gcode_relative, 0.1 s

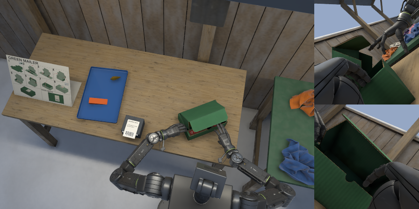R 535 -75 879, 58 37 -72, 60 40 69, 81, tips 12 -11 103, 18 68 106, 4 125 89, -14 119 85, -28 93 83. L 513 136 871, 40 -54 -74, -38 64 -67, 44, tips 13 -11 104, 18 -67 106, 5 -68 105, -11 -68 103, -23 -70 92. Base. Camera -125 116 2594, 42 11 -90, 20 -98 -2

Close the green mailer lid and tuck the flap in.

T1 G91 G1 X6.0 Y4.6 Z-2.0 A-0.8 B2.2 C0.1 S80.6
T2 G91 G1 X0.0 Y0.0 Z0.0 A0.0 B0.0 C0.0 S28.8
